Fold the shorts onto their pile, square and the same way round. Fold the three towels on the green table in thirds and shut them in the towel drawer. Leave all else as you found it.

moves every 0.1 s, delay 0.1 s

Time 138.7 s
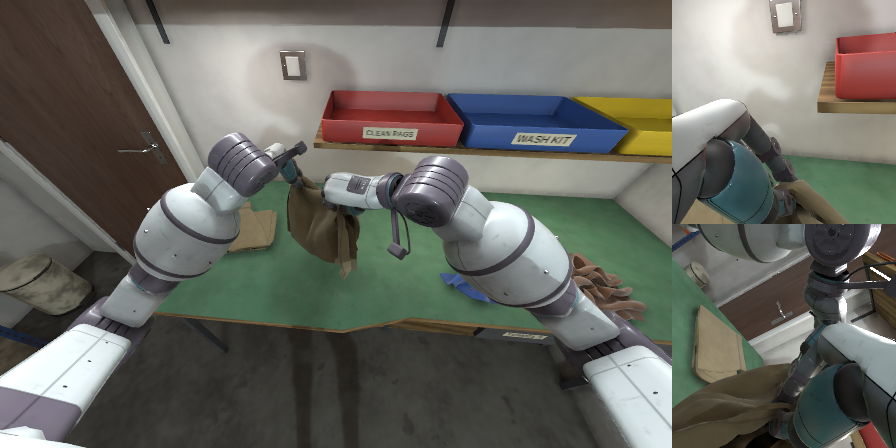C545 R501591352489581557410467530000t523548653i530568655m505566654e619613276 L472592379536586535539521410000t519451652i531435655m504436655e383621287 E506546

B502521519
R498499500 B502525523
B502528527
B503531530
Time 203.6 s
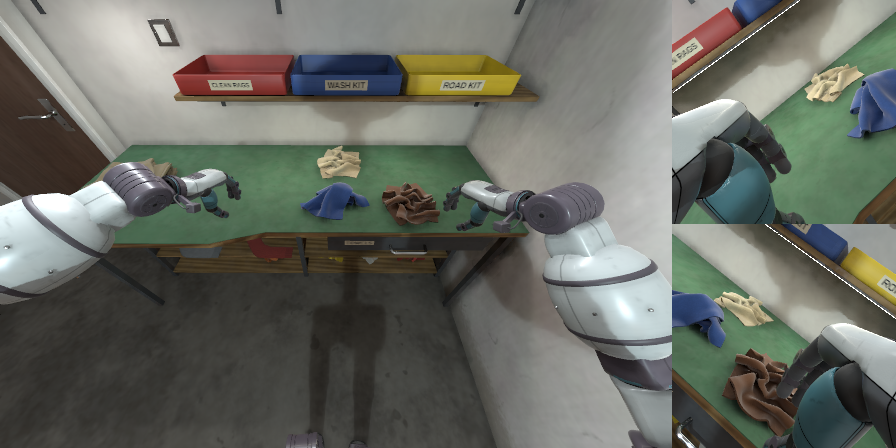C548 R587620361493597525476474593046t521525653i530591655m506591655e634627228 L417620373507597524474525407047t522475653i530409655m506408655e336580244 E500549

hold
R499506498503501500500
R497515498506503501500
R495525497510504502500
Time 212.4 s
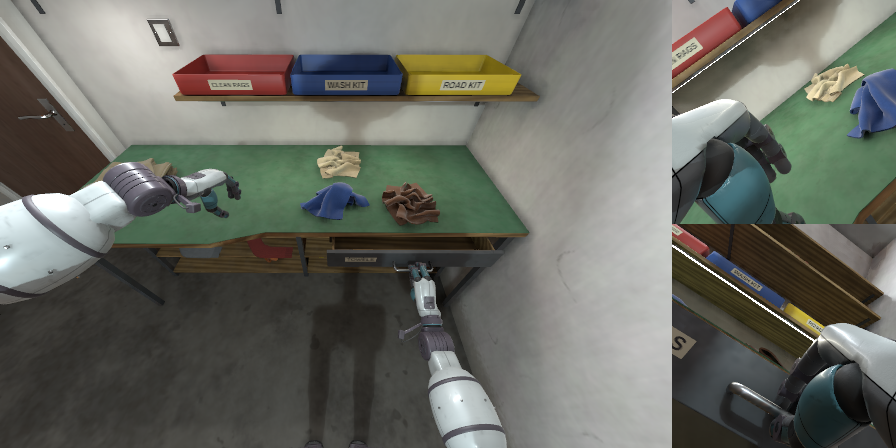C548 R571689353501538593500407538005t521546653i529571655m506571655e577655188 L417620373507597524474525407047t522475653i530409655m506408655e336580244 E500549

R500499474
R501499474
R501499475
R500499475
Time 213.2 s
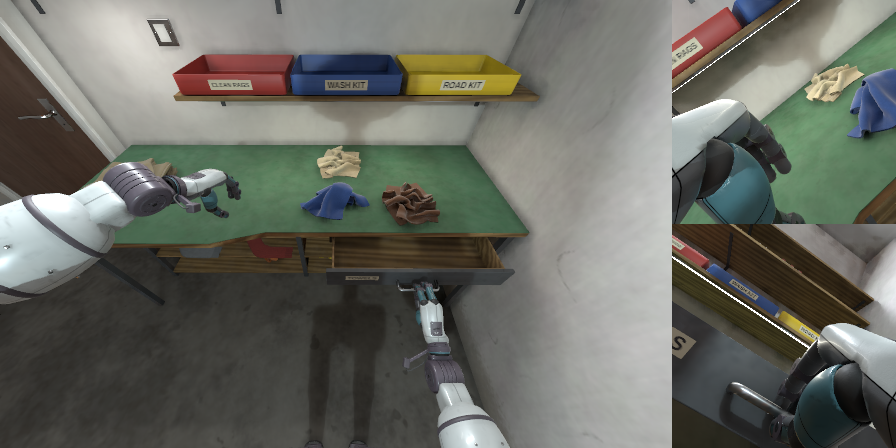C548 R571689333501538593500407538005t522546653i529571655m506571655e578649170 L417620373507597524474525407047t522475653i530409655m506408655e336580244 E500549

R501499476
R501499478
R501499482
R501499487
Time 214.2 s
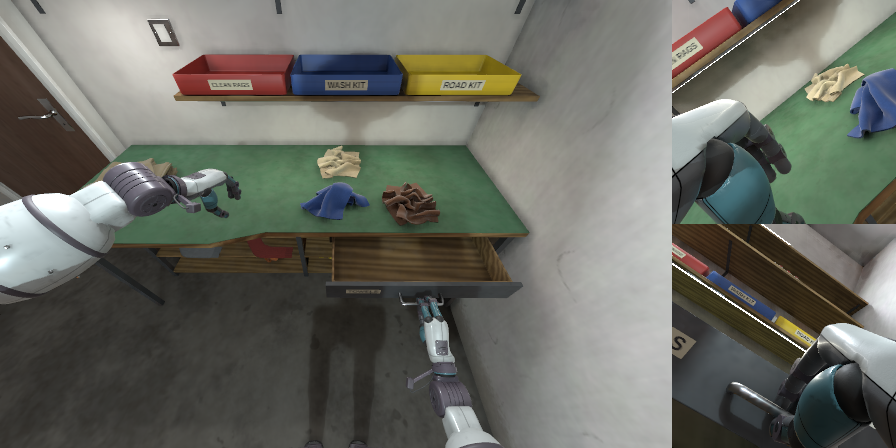C548 R571689322501538593500407538005t522546653i529571655m506571655e578644160 L417620373507597524474525407047t522475653i530409655m506408655e336580244 E500549

R501499495
R501499493
R501499492
R501499492
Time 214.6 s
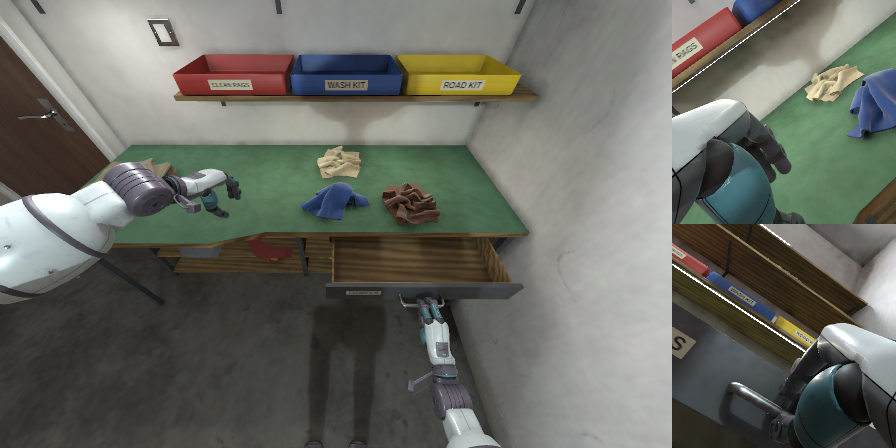C548 R571689320501538593500407538005t522546653i529571655m506571655e578644159 L417620373507597524474525407047t522475653i530409655m506408655e336580244 E500549

R501499493
R501499493
R501499493
R501499492
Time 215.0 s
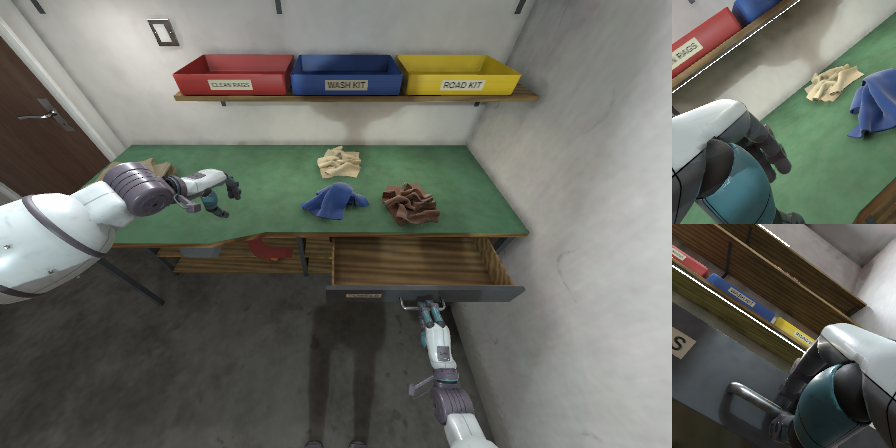C548 R571689317501538593500407538005t522546653i529571655m506571655e578643157 L417620373507597524474525407047t522475653i530409655m506408655e336580244 E500549

R501499492
R501499492
R501499493
R501499493
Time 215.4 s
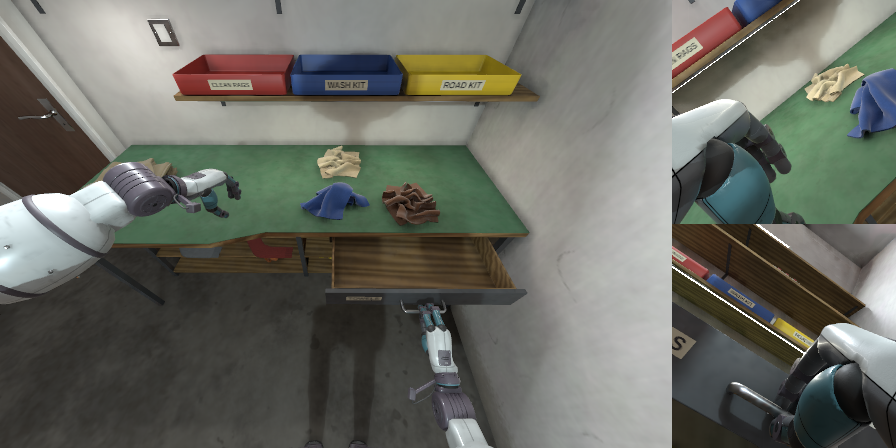C548 R571689315501538593500407538005t522546653i529571655m506571655e578642155 L417620373507597524474525407047t522475653i530409655m506408655e336580244 E500549

R501499492
R501498492
R501498492
R501499493
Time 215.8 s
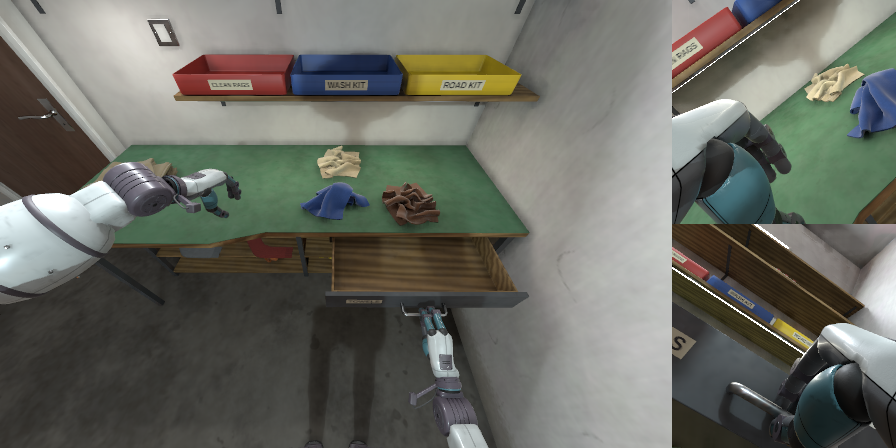C548 R571689312501538593500407538005t522546653i529571655m506571655e578640153 L417620373507597524474525407047t522475653i530409655m506408655e336580244 E500549

R501499493
R501499493
R501499492
R501499492
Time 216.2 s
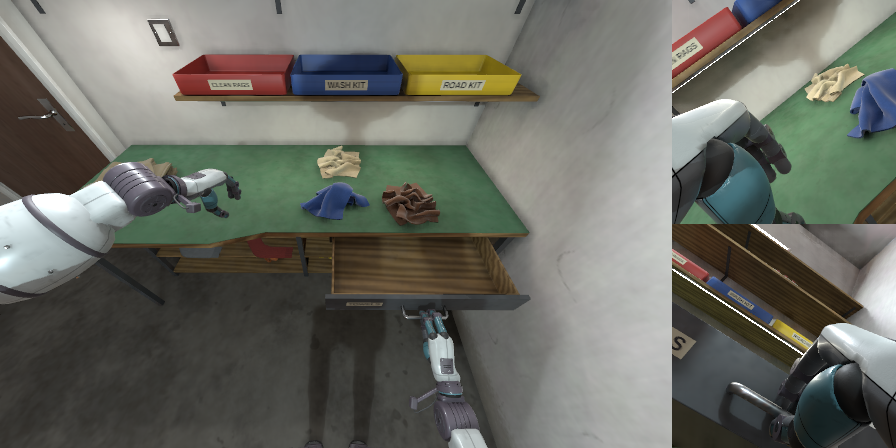C548 R571689310501538593500407538005t522546653i529571655m506571655e578639152 L417620373507597524474525407047t522475653i530409655m506408655e336580244 E500549

R501499492
R501499493
R501499493
R501499493
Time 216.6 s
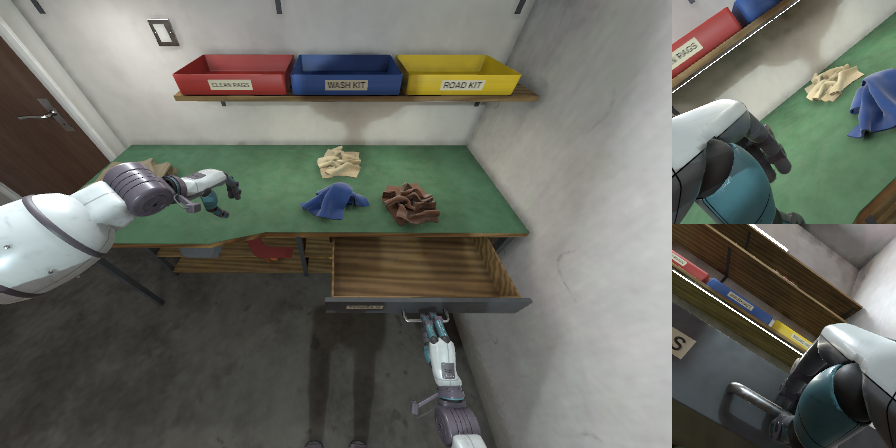C548 R571689308501538593500407538005t522546653i529571655m506571655e578638150 L417620373507597524474525407047t522475653i530409655m506408655e336580244 E500549

R501499492
R501498492
R501498492
R501499493
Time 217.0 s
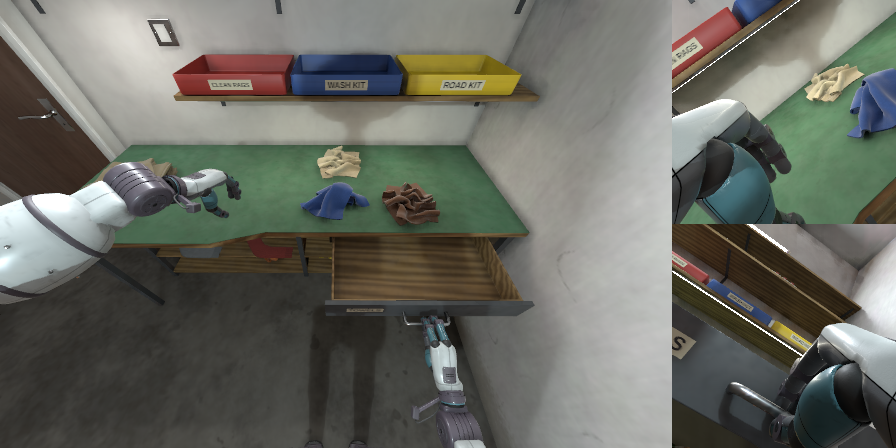C548 R571689305501538593500407538005t522545653i529571655m506571655e578637148 L417620373507597524474525407047t522475653i530409655m506408655e336580244 E500549

R501499493
R501499492
R501499492
R501499492
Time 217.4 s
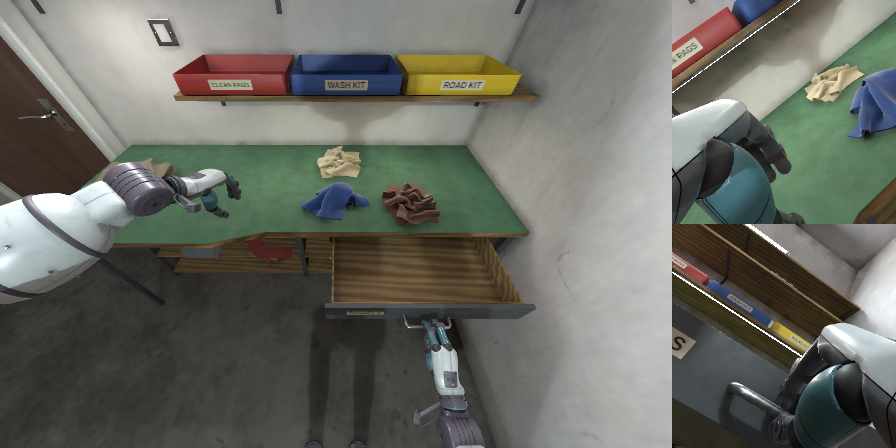C548 R571689302501538593500407538005t522546653i529571655m506571655e578636146 L417620373507597524474525407047t522475653i530409655m506408655e336580244 E500549

R501499492
R501499493
R501498493
R501498493
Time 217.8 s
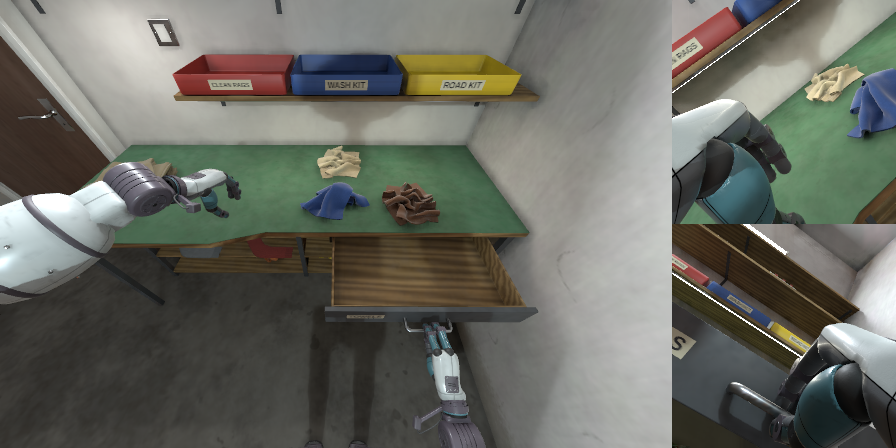C548 R571689300501538593500407538005t522546653i529571655m506571655e578634145 L417620373507597524474525407047t522475653i530409655m506408655e336580244 E500549

R501499492
R501499492
R501499492
R501498493
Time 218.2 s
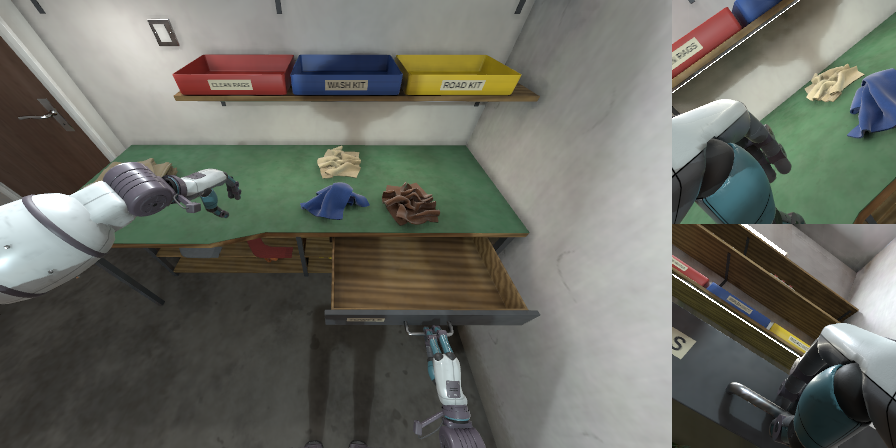C548 R571689297501538593500407538005t522546653i529571655m506571655e578633143 L417620373507597524474525407047t522475653i530409655m506408655e336580244 E500549

R501498493
R501499493
R501499493
R501498492
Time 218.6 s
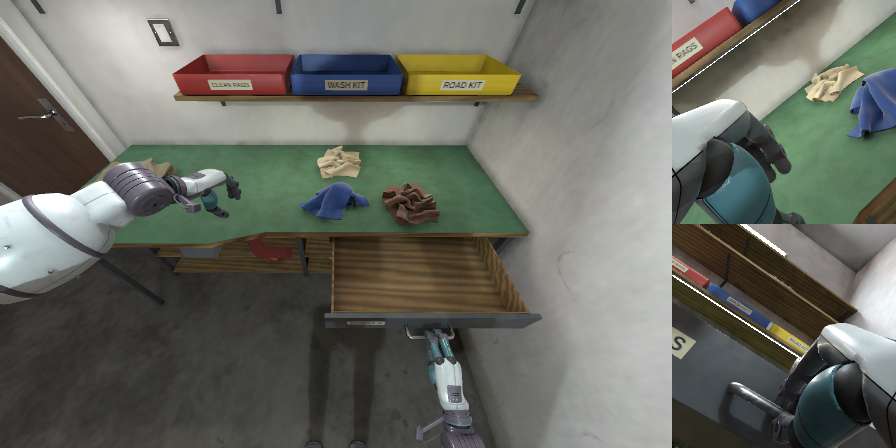C548 R571689295501538593500407538005t522546653i529571655m506571655e578632141 L417620373507597524474525407047t522475653i530409655m506408655e336580244 E500549

R501498492
R501499492
R501499493
R501498493
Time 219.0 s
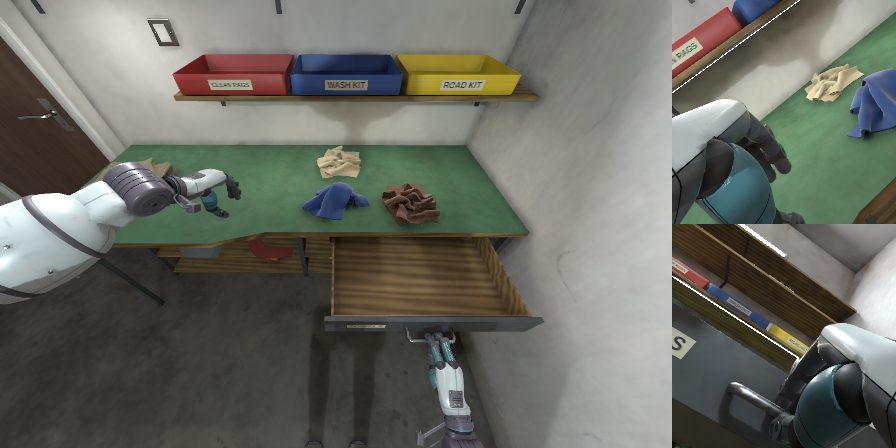C548 R571689292501538593500407538005t522545653i529571655m506571655e578631140 L417620373507597524474525407047t522475653i530409655m506408655e336580244 E500549

R501498493
R501499492
R501499491
R500500500
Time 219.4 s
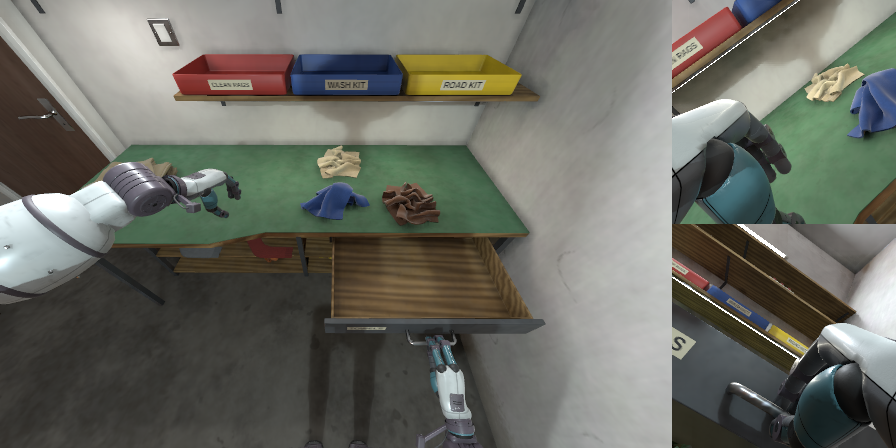C549 R571689291501538593500407538005t522546653i529571655m506572655e578630138 L417620373507597524474525407047t522475653i530409655m506408655e336580244 E500549

hold
hold
hold
hold
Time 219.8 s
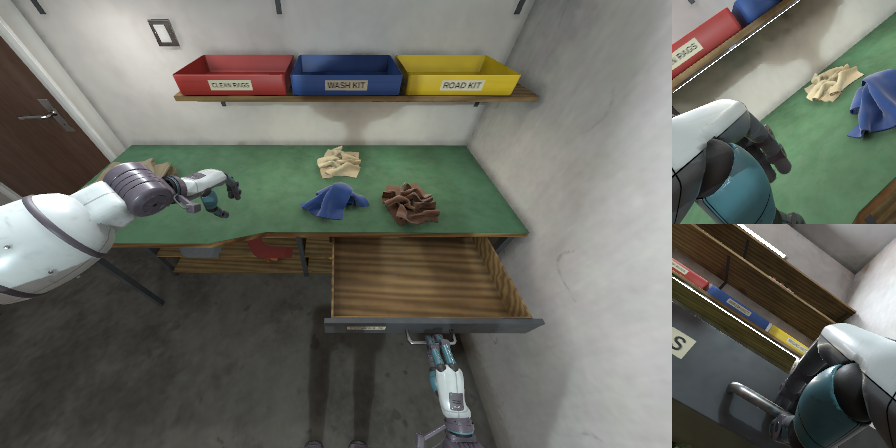C548 R571689292501538593500407538005t522546653i529571655m506571655e577630139 L417620373507597524474525407047t522475653i530409655m506408655e336580244 E500549

R500500500
hold
hold
hold
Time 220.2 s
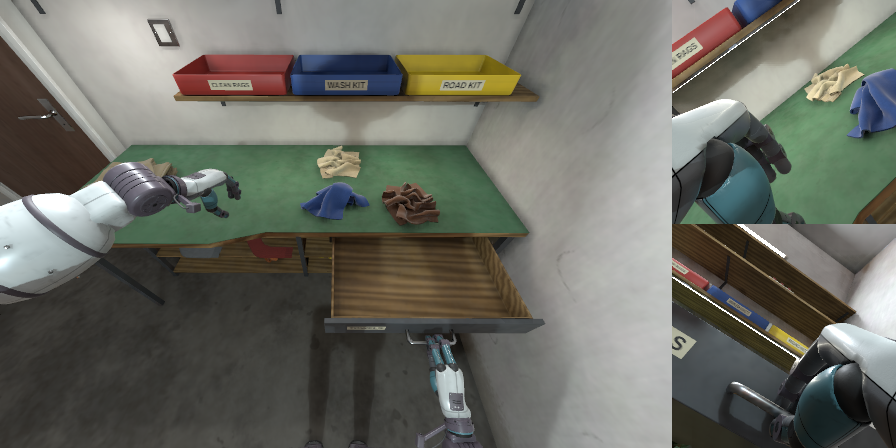C548 R571689292501538593500407538005t521546653i528571655m506571655e577630139 L417620373507597524474525407047t522475653i530409655m506408655e336580244 E500549

Rt503528488i500480491m500489495
Rt501513496i500491497m500495498
Rt501500500i501500500m501500500
Rt501500500i501501500m501501500
Rt500499500i500501500m500501500
hold
Rt500499500i500501500m500502500
Rt500495499i500505499m500506499
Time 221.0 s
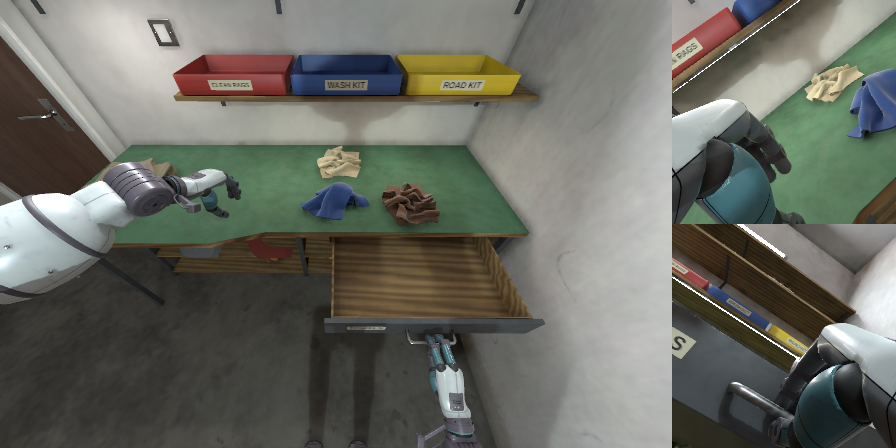C548 R571689292501538593500407538010t521543653i529573655m506573655e577630139 L417620373507597524474525407047t522475653i530409655m506408655e336580244 E500549

Rt500490499i500510499m500509499
Rt500488500i501511500m500510500
Rt500488501i501511501m500510501
hold
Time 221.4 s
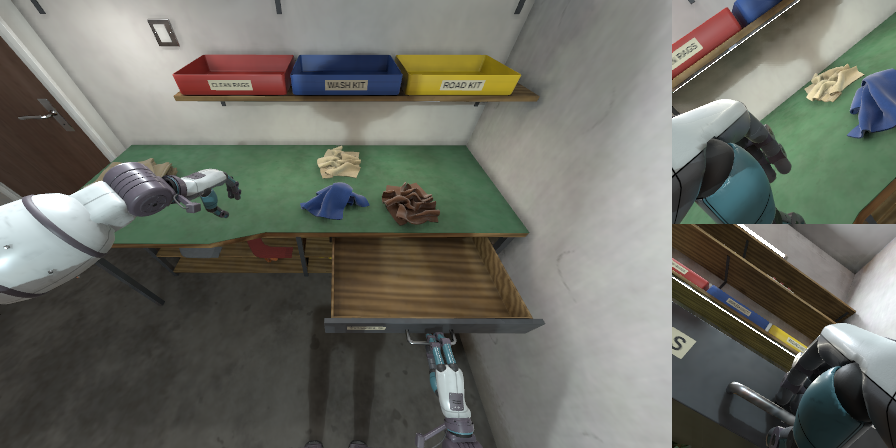C548 R571689292501538593500407538030t521533653i529583654m506583654e577630139 L417620373507597524474525407047t522475653i530409655m506408655e336580244 E500549

Rm500504500
hold
hold
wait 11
R500497489
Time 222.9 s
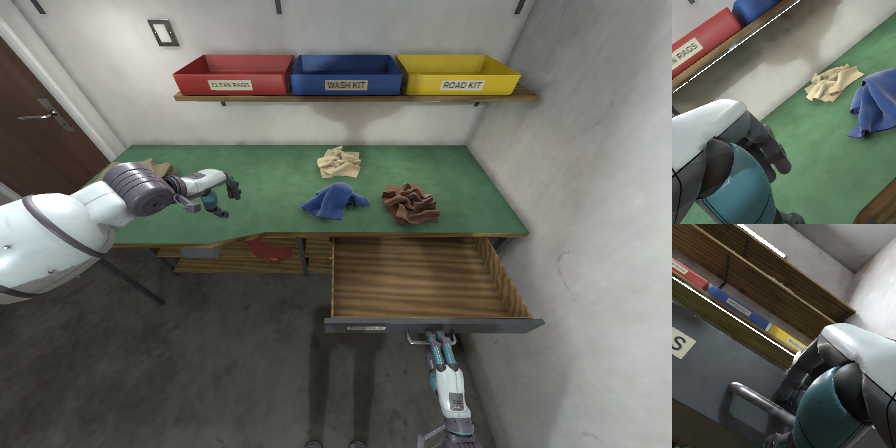C548 R571689292501538593500407538040t521527653i530588655m506588655e577630139 L417620373507597524474525407047t522475653i530409655m506408655e336580244 E500549

R500494479
R500494473
R500494476
R500497485
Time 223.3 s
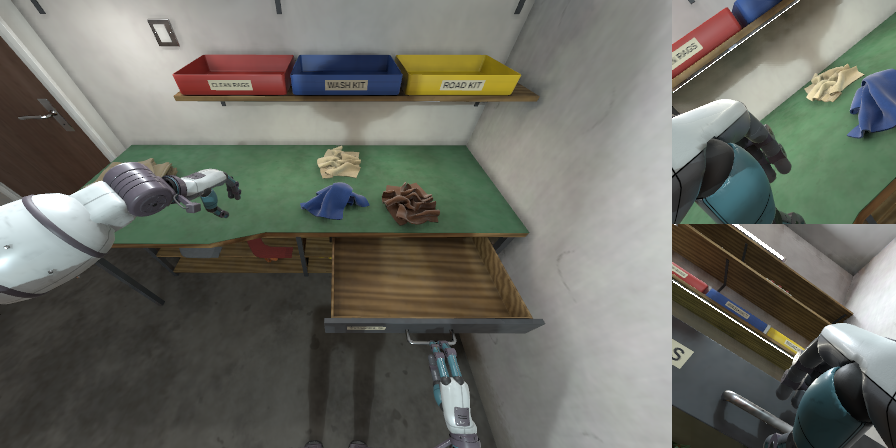C548 R571687283501538593500407538040t521527653i530588655m506588655e577625134 L417620373507597524474525407047t522475653i530409655m506408655e336580244 E500549

hold
hold
R500500501
R500498500t500501500i500499500m500499500 Lt500498500i500502500m500502500
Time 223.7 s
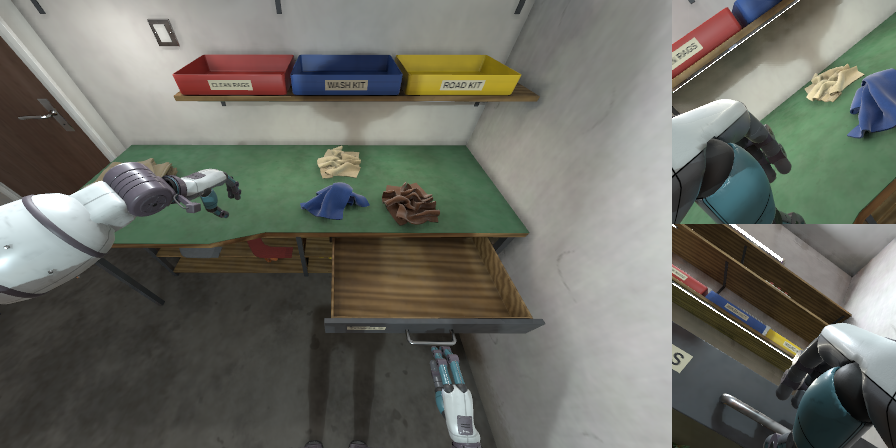C548 R571686281501538593500407538040t521527653i530588655m506588655e577623131 L417620373507597524474525407047t522475653i530409655m506408655e336580244 E500549

R502489500499500500500 L501501501500501500500m500501500
R504478500497500500500 L503502502t500490498i500507499m500504499
R505466501495499500500 L506504504500502500500t500498500i500502500m500503500
R505460502494499500500 L507505506499503500500t500495499i500504499m500503499
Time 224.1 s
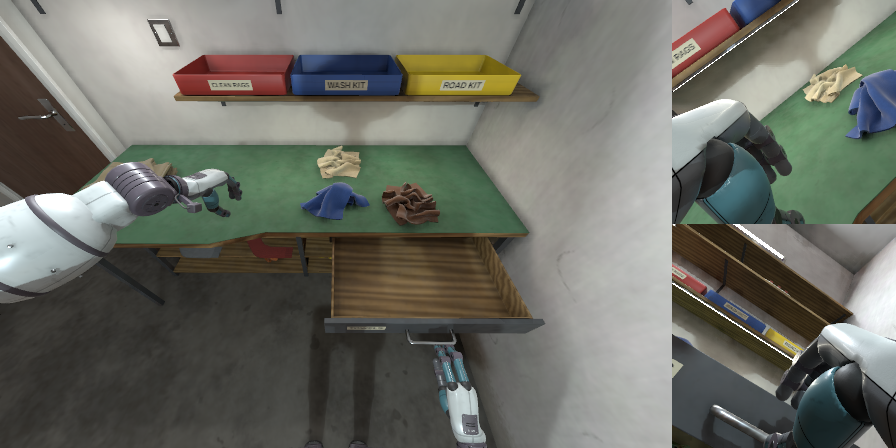C548 R572680281501541591500409541039t521528653i530587655m506588655e578620129 L418620374507597524473525407038t522470653i530413654m506411654e337581245 E500549

R503460503494499500500 L508506507499503501500t501489498i500507499m500504499
R501464505493499500500 L509506507499504501500t500502500i500499500m500500501
R497468512492499500500 L510507508499505500500m500499501
R494469521492498499500 L510506509499505500500t499508502
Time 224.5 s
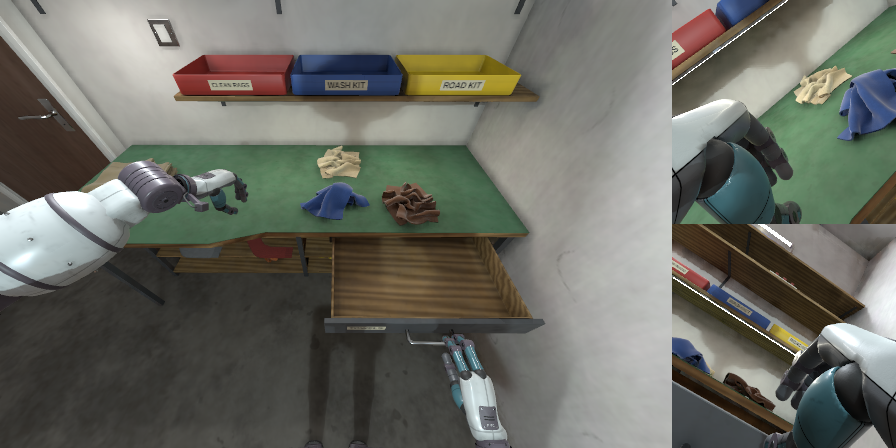C548 R573665283499550586499414550039t521528653i530587655m506588655e581611122 L421623377508597522468524408031t522466652i530416654m506413654e339584249 E500549

R489471530492497499500 L511507510499505500500
R487473536492497500500 L511507511499505500500
R485476541492498500500 L512507510499505500500
R483479543491498500500 L511507510500505501500
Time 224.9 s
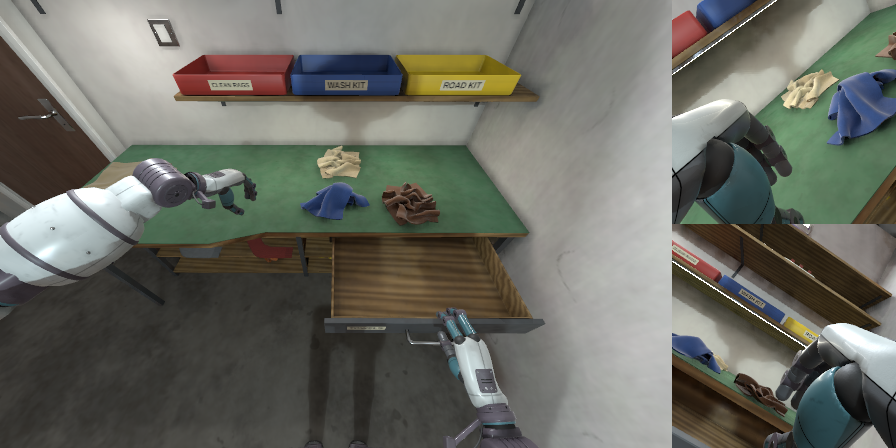C548 R568653295496561579497421561039t521528653i530587655m506587655e581615125 L426626381509598520461522411039t521472653i530413654m506412655e342588254 E500549

R482482543491497500500 L510507510500505501500
R482486541491497500500 L510506510499505500500
R482489539491498499500 L510505509499505500500
R482492537491498499500 L509507508499504500500
